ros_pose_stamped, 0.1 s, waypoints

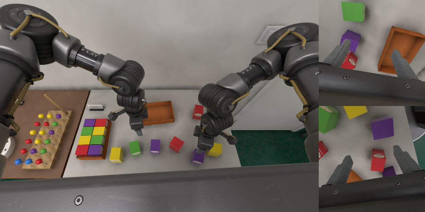R 305 -194 171, 0 0 -100, -95 31 0, 84. L 390 71 195, 0 0 -100, 100 7 0, 84. Base. Head -3 58. Camera 119 -4 778, 53 -3 -85, -6 -100 0
right_pose: {position: {x: 0.3048, y: -0.1936, z: 0.1708}, orientation: {x: -0.589, y: 0.808, z: -0.001, w: 0.002}}
right_gripper: {position: 0.0836}
left_pose: {position: {x: 0.3903, y: 0.0714, z: 0.1951}, orientation: {x: 0.681, y: 0.732, z: 0.000, w: 0.002}}
left_gripper: {position: 0.0842}
base: {forward: 0.0000, left: 0.0000, turn_left: 0.000}
head: {pan: -0.056, tilt: 1.013}

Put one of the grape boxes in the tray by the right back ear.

right_pose: {position: {x: 0.2860, y: -0.1986, z: 0.1465}, orientation: {x: -0.581, y: 0.814, z: 0.000, w: 0.002}}
left_pose: {position: {x: 0.3698, y: 0.0828, z: 0.1718}, orientation: {x: 0.652, y: 0.758, z: 0.000, w: 0.002}}
head: {pan: -0.065, tilt: 0.996}
